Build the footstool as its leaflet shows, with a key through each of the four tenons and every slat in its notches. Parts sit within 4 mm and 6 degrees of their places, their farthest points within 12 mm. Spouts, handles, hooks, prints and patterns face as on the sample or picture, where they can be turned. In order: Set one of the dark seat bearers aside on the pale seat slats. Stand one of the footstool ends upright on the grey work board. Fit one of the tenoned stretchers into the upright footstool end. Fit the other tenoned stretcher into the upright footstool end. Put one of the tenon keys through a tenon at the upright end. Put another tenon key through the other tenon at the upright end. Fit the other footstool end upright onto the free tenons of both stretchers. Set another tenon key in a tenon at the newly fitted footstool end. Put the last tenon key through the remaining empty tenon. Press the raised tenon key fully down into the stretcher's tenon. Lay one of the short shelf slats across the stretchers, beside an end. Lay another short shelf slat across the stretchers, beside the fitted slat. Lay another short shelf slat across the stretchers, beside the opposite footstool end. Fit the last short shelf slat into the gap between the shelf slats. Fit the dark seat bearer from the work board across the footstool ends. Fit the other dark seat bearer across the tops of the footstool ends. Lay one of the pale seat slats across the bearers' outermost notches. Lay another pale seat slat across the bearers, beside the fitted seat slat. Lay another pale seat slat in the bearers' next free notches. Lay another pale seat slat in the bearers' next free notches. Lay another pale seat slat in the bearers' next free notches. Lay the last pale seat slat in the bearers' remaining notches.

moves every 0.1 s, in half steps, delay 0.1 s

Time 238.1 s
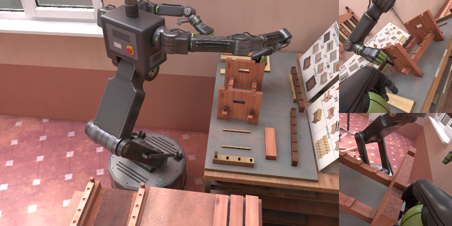C540 R603766641492597478404498526018t514524625i515570626m506543569r490541562l479539557e572707609 L543757696522594475438533571026t515484625i515428626m506457575r490460566l479461560e448722751

Rm500500502r500500502l500500502 Lt500499499i500506499
Rt501501500m500500502r500500501 Lt501486497i502519495m500500498r500500498l500500498
Rm500500502 Lt500496499i500504499m500500499r499500500l500501500
Rm500500502 Lt501484497i502511497m500500498r500500498l500500498
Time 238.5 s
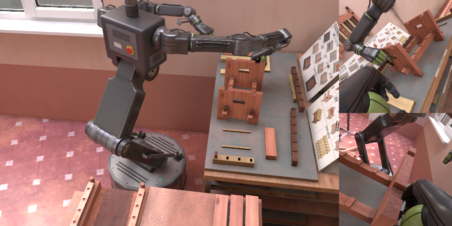C540 R603766641492597478404498526017t515524625i515570626m506543571r490540565l478539559e572707609 L543757696522594475438533571009t516473623i516442623m506457573r490460565l479461559e448722751

Rm500500502r500500501 L497496500t499502501i498490502m500500501r500500501l500500501
R496494501m500500502 L497486500
R497488503 L497470500t499507502i498490502
R498480507m500501502 L496444498e507466504
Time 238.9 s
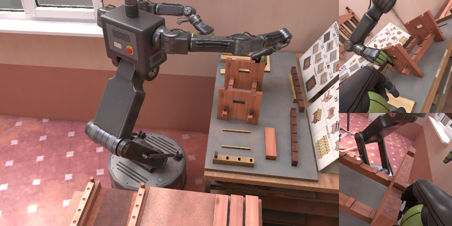C540 R603766642492597478404497526017t515525625i515570626m507543573r490540566l478539559e572706609 L543756696522594475438533571012t515472624i515434625m506457574r490460566l478461560e448722751

R498472513 L496424498e508450506
R500468520501506501500 L497414500
R498468524503514500500 L497418500
R495472527504522502500 L497438500
